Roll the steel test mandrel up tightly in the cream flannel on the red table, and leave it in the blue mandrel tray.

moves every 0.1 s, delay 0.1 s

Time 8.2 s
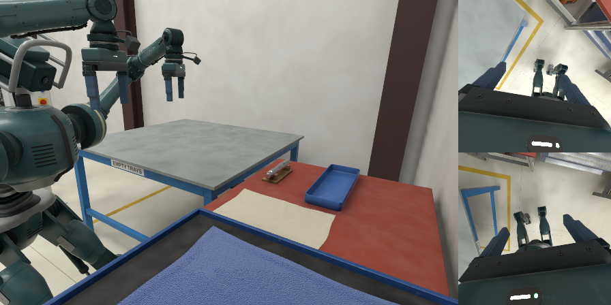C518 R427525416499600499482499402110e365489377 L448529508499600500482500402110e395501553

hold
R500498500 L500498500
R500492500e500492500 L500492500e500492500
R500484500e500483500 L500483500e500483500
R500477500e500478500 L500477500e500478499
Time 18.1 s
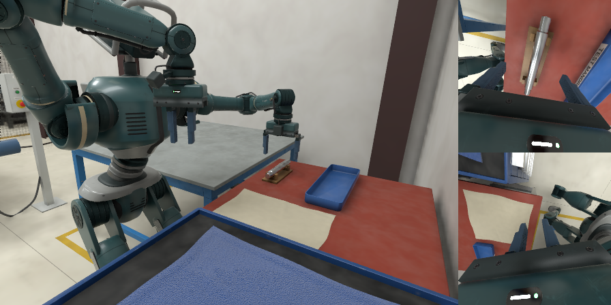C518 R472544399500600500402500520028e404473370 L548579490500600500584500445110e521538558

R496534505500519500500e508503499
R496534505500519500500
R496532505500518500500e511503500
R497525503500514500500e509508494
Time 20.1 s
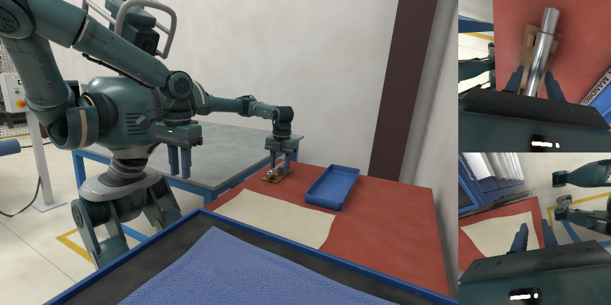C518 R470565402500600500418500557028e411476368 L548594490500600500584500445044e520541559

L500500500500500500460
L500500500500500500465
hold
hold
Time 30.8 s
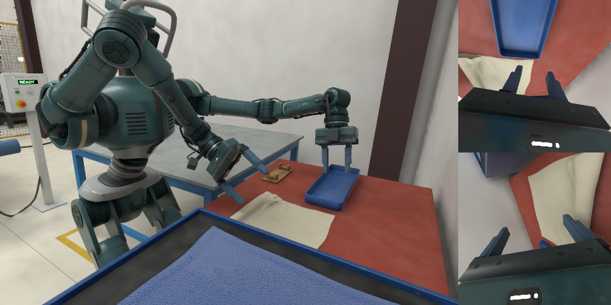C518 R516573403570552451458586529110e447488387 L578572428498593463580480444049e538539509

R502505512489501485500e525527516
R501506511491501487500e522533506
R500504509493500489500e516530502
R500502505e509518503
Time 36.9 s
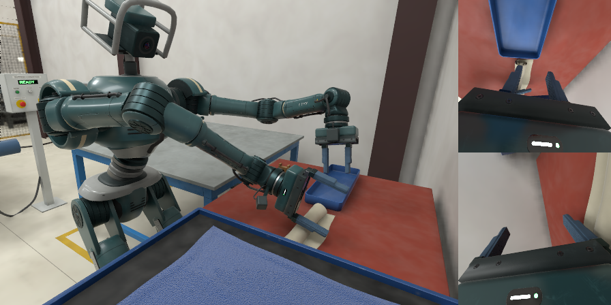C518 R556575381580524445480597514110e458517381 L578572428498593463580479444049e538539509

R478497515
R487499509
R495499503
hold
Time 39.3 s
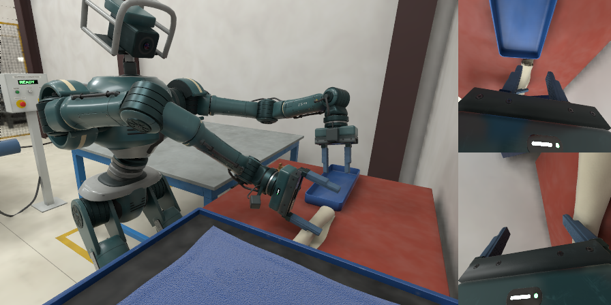C518 R557577380579524444481597514109e459520382 L578572429498593463580479444049e538539509

R525507483
R525507483
R524507484
R521507485
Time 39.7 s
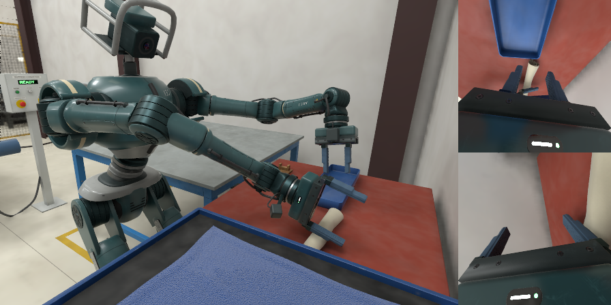C518 R569579372579524444480597514109e462530387 L578572429498593463580479444049e538539509

R517506489500500500500
R512506492
R507504496
R503501499
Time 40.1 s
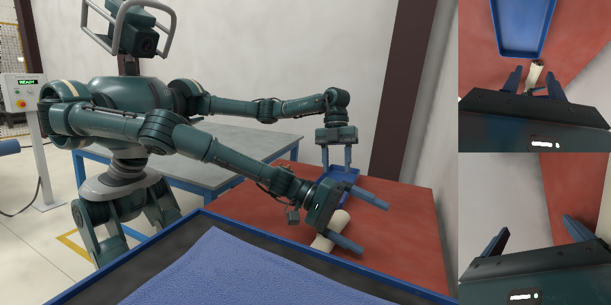C518 R576580367579525444480597515109e464535391 L578572429498593463580479444049e538539509

R499496502
R496490503 L500501499
R492486503500500500500 L498501494
R486486502 L495503487
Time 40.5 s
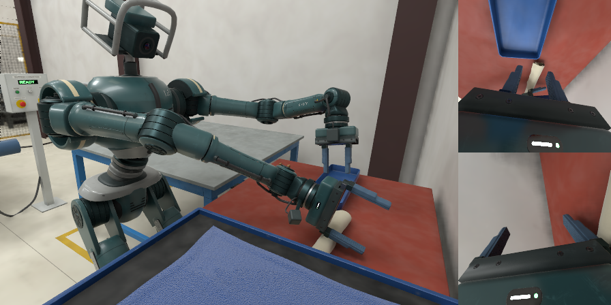C518 R575578368579525444480597514110e463533390 L578572428498593463580479444049e538539509

R477483503502500502500e488465480 L490506477
R468478504503500503500e483456477 L487509469
R462473503503500505500 L485510464
R461472502504500506500 L484510461
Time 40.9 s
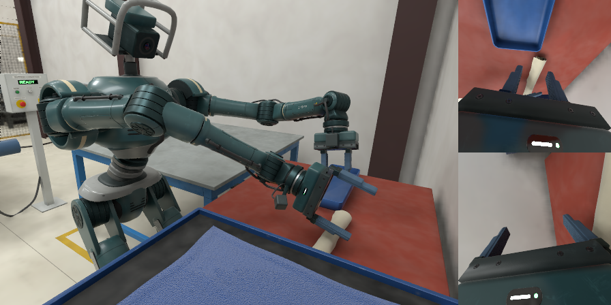C518 R564569370578529445476596517110e456514379 L573575418498593463580479444049e537540499

R461471499505500507500 L483511461
R461471497506500508500 L484510461
R460470497506500509500 L484510461
R460470497506500509500e463462489 L484510461
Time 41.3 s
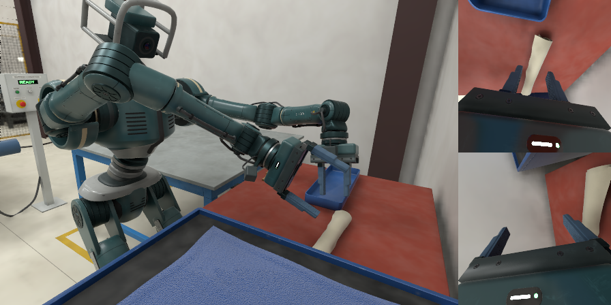C518 R547557369575541448467591524110e442497371 L566579401498593463580480444049e533540485

R462471497506500508500 L485510463
R465474497506500508500 L486509466
R474480497504500507500 L489507474
R483486498503500505500 L493505483
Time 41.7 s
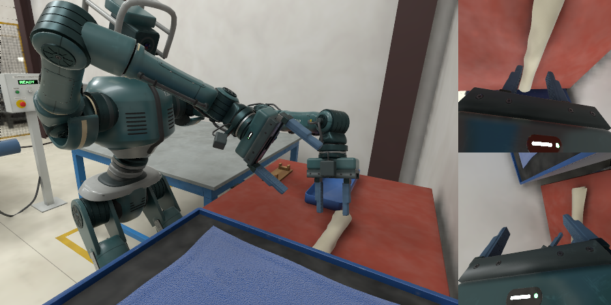C518 R533547368570552451458585530110e430488368 L560583387498593463580480444049e529540474

R492494500 L497503492
R497498500 L499501497
hold
hold
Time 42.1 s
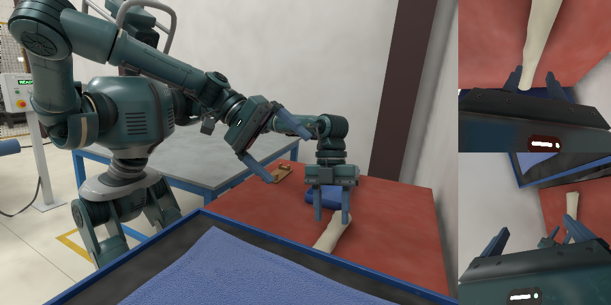C518 R528543367568556453454583532110e425485367 L558584383498593463580479444049e526540470

L501508500500501500500
L501516500500502500500
L500523500500502500500
L500524500500501500497
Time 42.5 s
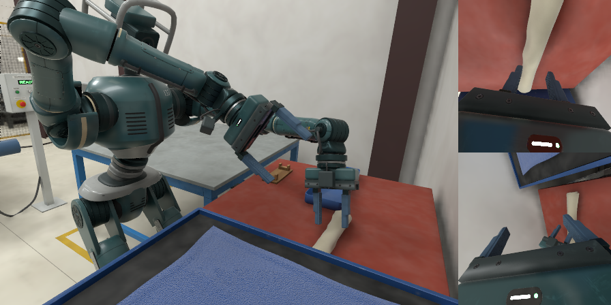C518 R528543367568556453454583532110e425485367 L559587383498593463579479443049e525541469

L500519500
L500512500500500500482
L500506500
L500503500
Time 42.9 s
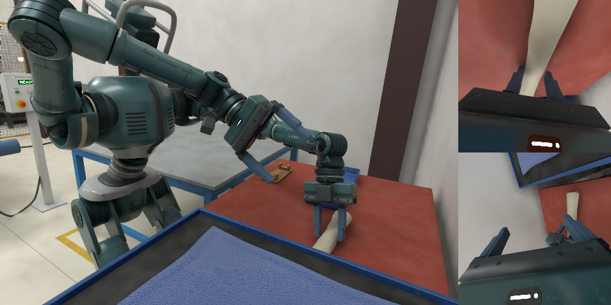C518 R528543367568556453454583532110e425485367 L559596383497593463579479442033e524545469

L500502500
L500503500500500500490
L500503500500500500490
L500503500500500500490
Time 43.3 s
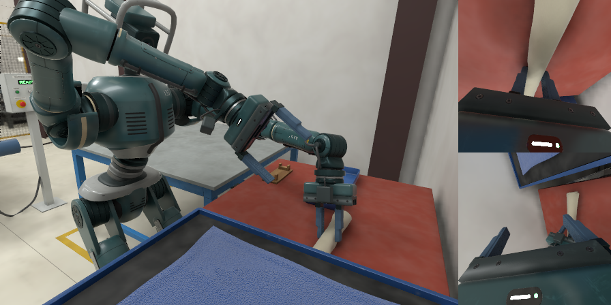C518 R528543367568556453454583532110e425485367 L559596383497593463579479442029e524545469

L500503500500500500490
L500503500500500500490
hold
hold
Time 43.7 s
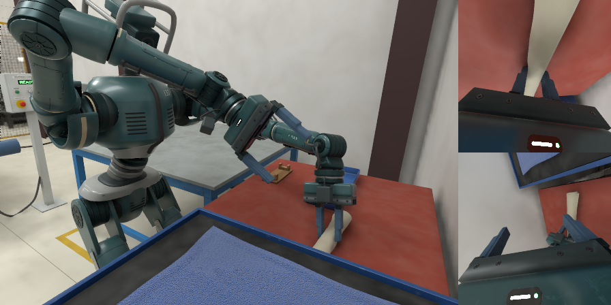C518 R528543367568556453454583532110e425485367 L559596383498593463579479442029e525545469

hold
L500497500
L501490500
L502478503
L504466508
L509462520
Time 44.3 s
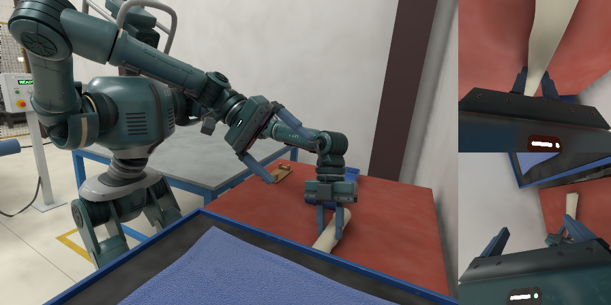C518 R528543367568556453454583532110e425485367 L559593383497593464579480442029e525543470

L514466532
L519477542500499500500
R500500501 L520488547
L521495550500499501500
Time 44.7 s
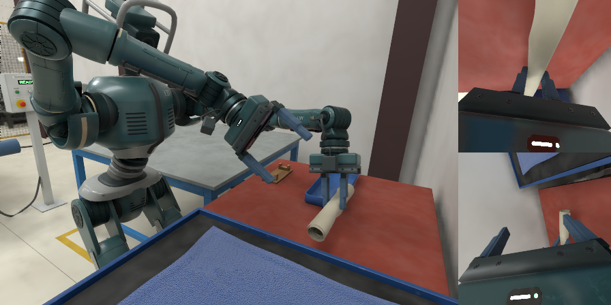C518 R528543367568556453454583532110e425485367 L566580398498593463579479443029e534540486

L522497551499499501500
L523498550499499500500
L523498551500499500500
L522497551500499500500
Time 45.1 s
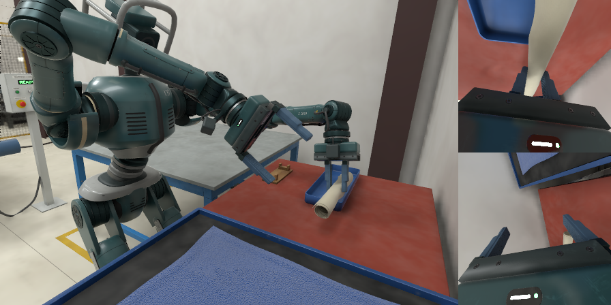C518 R528543367568556453454583532110e425485367 L576579419498593463580479444029e537541504

L522497551500498500500
L522498550
L522499550500499500500
L522502549
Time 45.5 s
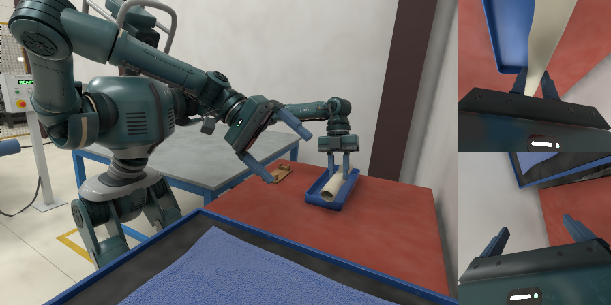C518 R528543367568556453454583532110e425485367 L584579438499593463581479445029e537541515

L521505547
L516506536
L511504524
L505501512
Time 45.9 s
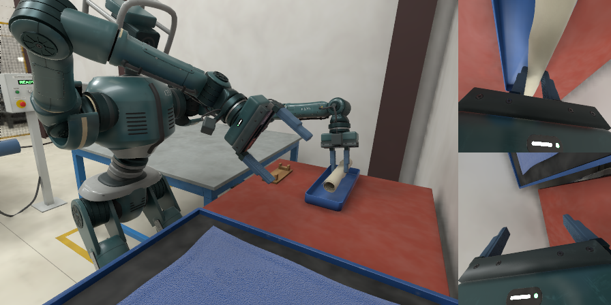C518 R528543367568556453454583532110e425485367 L593582458499593463581480446029e536542525

hold
hold
hold
hold
hold
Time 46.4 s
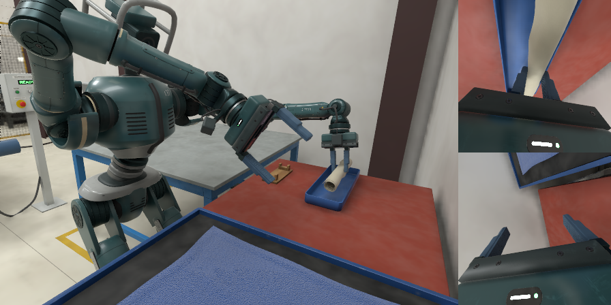C518 R528543367568556453454583532110e425485367 L594583460499593463581480446029e536542526

L499496500
hold
L499497500
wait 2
L499506501
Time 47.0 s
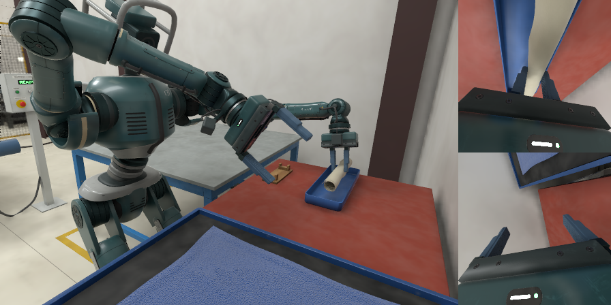C518 R528543367568556453454583532110e425485367 L594583460499593463581480446029e536542526

L499515501
L497522502
L496523503
L496518503
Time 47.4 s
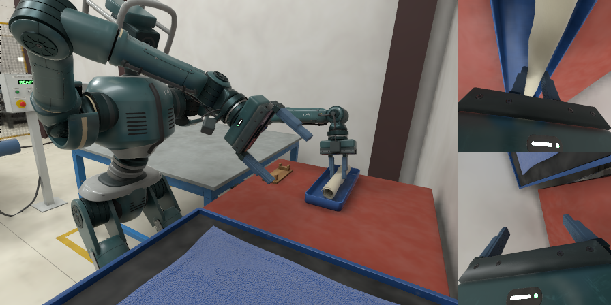C518 R528543367568556453454583532110e425485367 L593592460499593463582480446029e535545527

L497509502
L498502501
hold
hold
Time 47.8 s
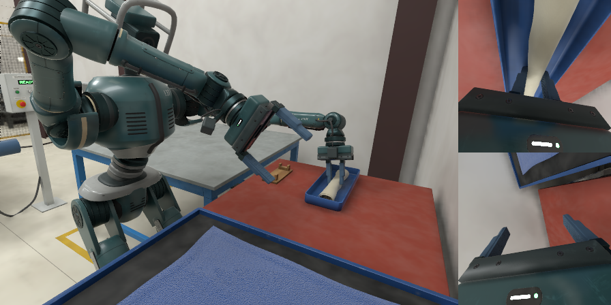C518 R528543367568556453454583532110e425485367 L592595461499593463581479446029e535546528

hold
L500501500500500500510
L500500500500500500520
hold
hold
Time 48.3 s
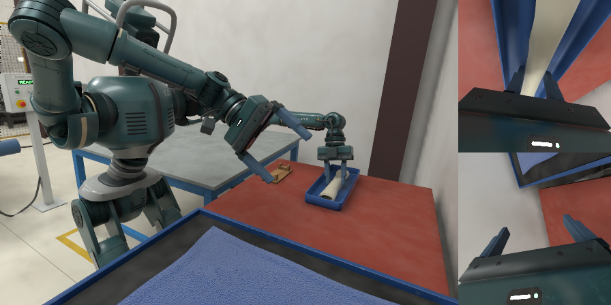C518 R528543367568556453454583532110e425485367 L592594461499593463581479446048e535546528

hold
L499499500
L499494500
L498487501
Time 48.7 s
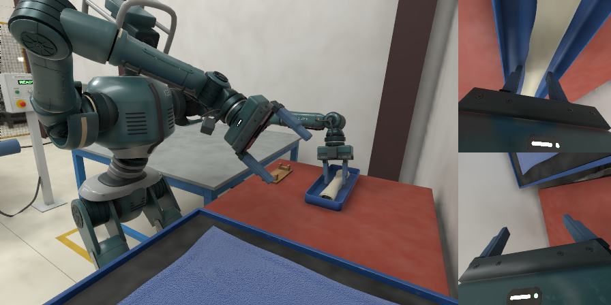C518 R528543367568556453454583532110e425485367 L592594461499593463581479446049e535546528

L495477503
L492468506500499500508
L487461509
L483459511500500500512
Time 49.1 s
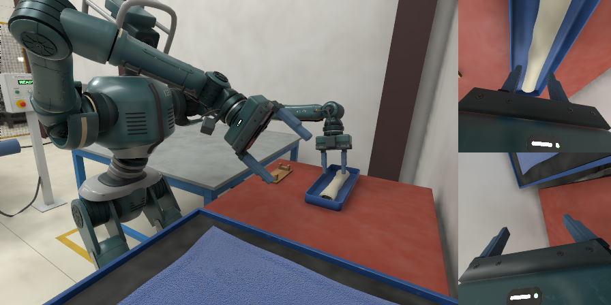C518 R528543367568556453454583532110e425485367 L589581463500593463582479447057e534542533

L481459512
L480460513500500501503
L484468510
L489479507
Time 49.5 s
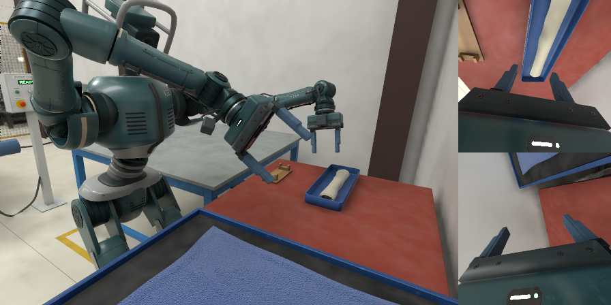C518 R528543367568556453454583532110e425485367 L581565468500593463582479447066e532537540

L495490503500501500500
L498497501
hold
L500500500
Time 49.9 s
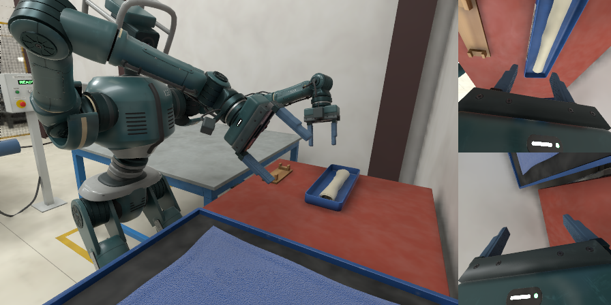C518 R528543367568556453454583532110e425485367 L580562469499593463581479446066e532536541

hold
hold
hold
L501501500
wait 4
